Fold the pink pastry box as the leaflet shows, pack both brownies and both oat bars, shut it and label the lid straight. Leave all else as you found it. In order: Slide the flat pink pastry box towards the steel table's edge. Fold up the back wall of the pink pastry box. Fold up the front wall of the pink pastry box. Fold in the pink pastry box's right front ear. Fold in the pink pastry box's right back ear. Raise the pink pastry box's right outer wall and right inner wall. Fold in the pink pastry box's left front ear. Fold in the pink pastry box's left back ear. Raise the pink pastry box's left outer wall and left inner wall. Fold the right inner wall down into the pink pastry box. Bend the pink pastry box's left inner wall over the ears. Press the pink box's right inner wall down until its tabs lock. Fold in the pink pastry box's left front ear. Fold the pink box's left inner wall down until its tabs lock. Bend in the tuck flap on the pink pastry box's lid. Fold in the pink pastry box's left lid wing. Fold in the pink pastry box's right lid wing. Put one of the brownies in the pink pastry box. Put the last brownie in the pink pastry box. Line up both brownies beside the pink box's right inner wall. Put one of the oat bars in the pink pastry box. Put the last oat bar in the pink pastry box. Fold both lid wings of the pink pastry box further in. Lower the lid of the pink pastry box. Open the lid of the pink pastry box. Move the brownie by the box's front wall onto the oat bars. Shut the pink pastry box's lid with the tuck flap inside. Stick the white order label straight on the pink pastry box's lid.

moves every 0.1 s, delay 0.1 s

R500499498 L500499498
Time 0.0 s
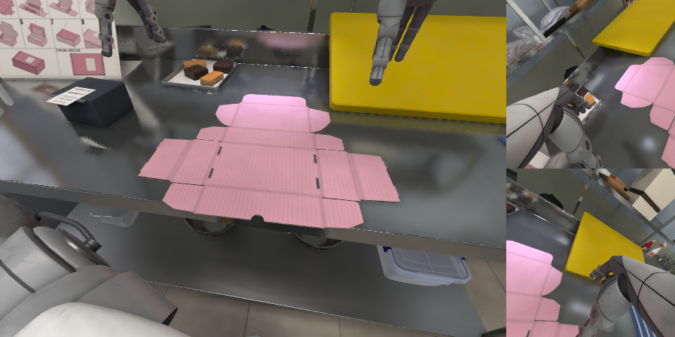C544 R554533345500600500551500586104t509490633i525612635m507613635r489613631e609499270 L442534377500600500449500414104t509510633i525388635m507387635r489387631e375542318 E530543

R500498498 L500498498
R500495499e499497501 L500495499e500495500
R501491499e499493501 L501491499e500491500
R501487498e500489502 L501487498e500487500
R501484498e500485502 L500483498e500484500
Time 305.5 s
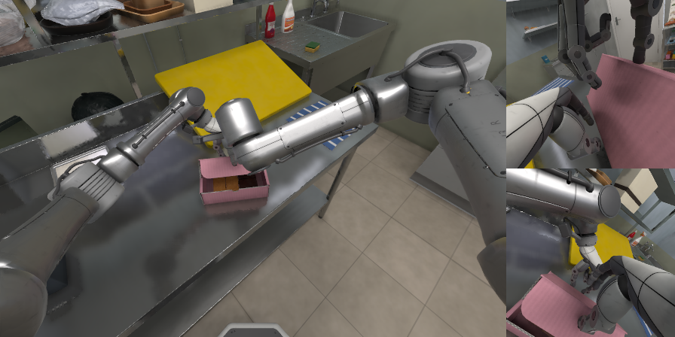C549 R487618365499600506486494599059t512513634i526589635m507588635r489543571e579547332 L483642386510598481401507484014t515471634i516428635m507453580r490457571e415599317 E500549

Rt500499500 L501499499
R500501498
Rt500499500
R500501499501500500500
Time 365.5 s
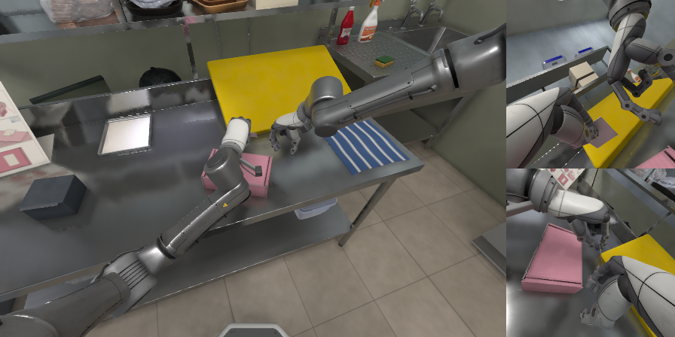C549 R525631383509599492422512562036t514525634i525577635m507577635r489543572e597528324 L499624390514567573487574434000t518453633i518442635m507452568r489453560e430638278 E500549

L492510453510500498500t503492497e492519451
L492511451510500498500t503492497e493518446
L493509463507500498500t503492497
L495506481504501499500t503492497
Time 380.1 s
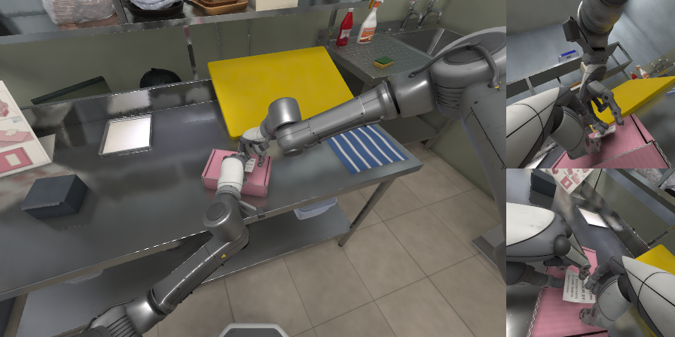C549 R503638378507600495422508562036t514525634i526577635m507576635r489543572e588542331 L494634367512568572502572431015t515472634i516427635m507453580r489456571e428646257 E500549

L498499493
hold
Ri501511502 L499500499
hold
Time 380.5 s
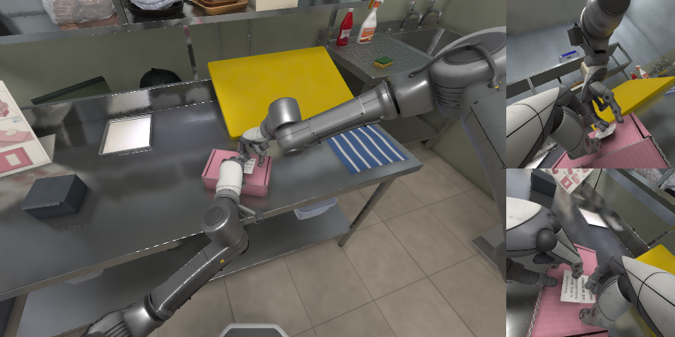C549 R503638378507600495422508562036t514525634i526577635m507577635r489543572e588542331 L493634364512568572502572431015t515472634i516427635m507453580r489456571e427647255 E500549

Rm500511503
Ri501511501
Rm501510503
L499501501
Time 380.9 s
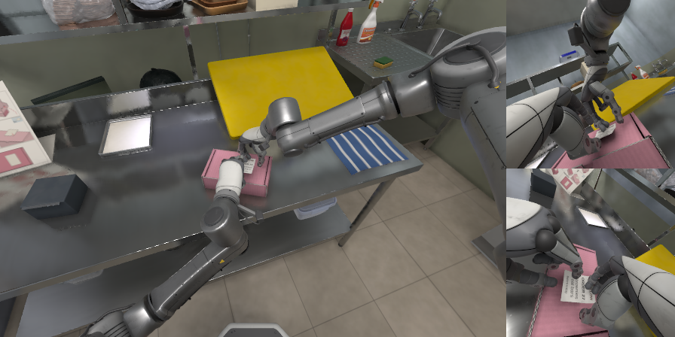C549 R503638378507600495422508562036t514525634i526577636m506577635r489543572e588542331 L493634364512568572502572431015t515472634i516427635m507453580r489456571e427647255 E500549

hold
Ri501510501m501510502 L499500501
hold
hold
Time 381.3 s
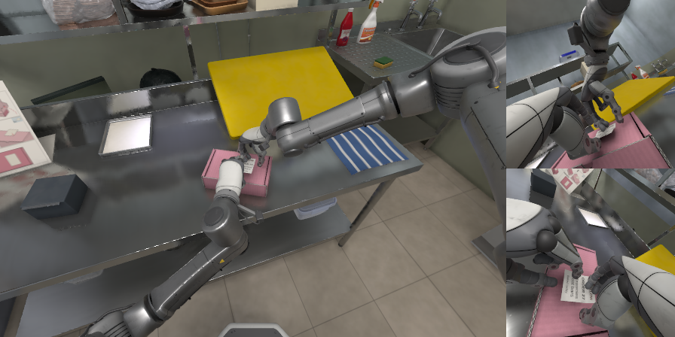C549 R503638378507600495422508562036t514525634i526578636m506577635r489543572e588542331 L493634365512568572502572431015t515472634i516427635m507453580r489456571e427647255 E500549

R500506499m501509503 L497500490499502502500e489499498
R500501499i501509501 L495500480498505504500t501496500i500504500
R499497499m501508503 L493500475497506505500
R498494499 L494499474497506505500t500496500i500504500
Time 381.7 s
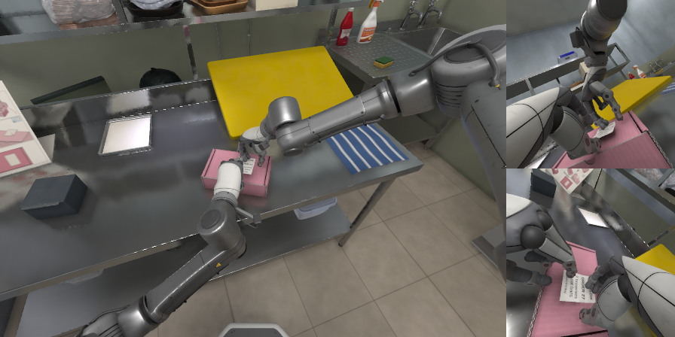C549 R503638378507600495422509562039t514525634i526581636m507579636r489543572e587541331 L492634360512570571498571430014t515471634i516428635m507453580r489456571e423646253 E500549

R499494499i500497500m501505501 L494499473497506505500t500497499i500503499
Ri499492499m500498499 L495499474497506505500t500501500i500501500
Ri499492499m499493498 L497499483t499500500i500501500
Ri499495499m499492498 Lt500495499i501506499m500500499r500500499
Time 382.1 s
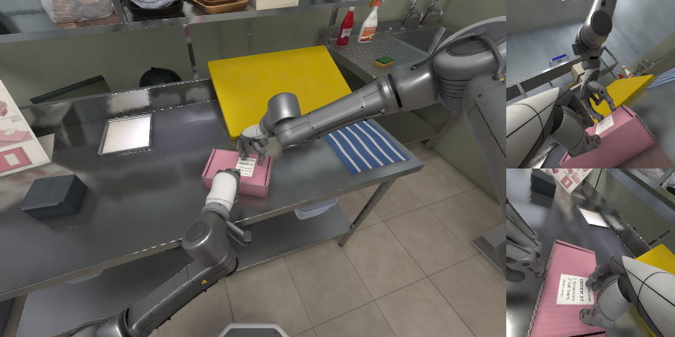C549 R503636377508599494422510562042t514525634i526582636m508585637r489543572e587539330 L490634349513574567487568428008t516467634i516432635m507453580r489456571e416645247 E500549

L500500499499500500500t501489497i502511497m500500496r500500497
Ri500499500 Lt500502500i500498500m500500501r500500501
Lt499505502i499494502
L500500499r500500502
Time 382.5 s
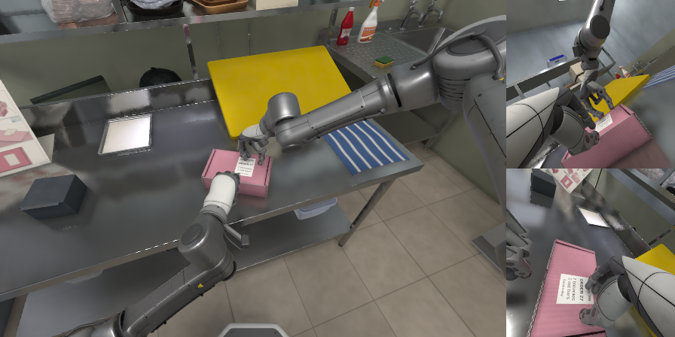C549 R503636377508599494423510562036t514524634i525577635m507577636r489543572e587539330 L490634348513574565486567427000t517461632i518439633m507453578r489457570e415645247 E500549

hold
hold
R500499499
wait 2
R499500500501500502500t501503500i500497500m500496500 L500512499e498499498
R498500503502500503500t501506500i500493500m500493500 L501525500e498500492
